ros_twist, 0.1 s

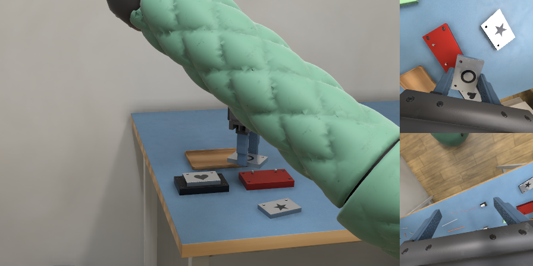R 639 57 257, 0 0 -100, 0 100 0, 110. L 811 418 82, -1 0 -100, -88 48 0, 50. Camera -510 579 629, 94 -4 -35, -3 -100 3

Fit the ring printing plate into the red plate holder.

right_twist: {linear: {x: 0.000, y: 0.001, z: 0.000}, angular: {x: 0.00, y: 0.00, z: 0.00}}
right_gripper: {position: 0.110}
left_twist: {linear: {x: 0.092, y: -0.111, z: -0.031}, angular: {x: 0.00, y: 0.01, z: 1.61}}
left_gripper: {position: 0.040}
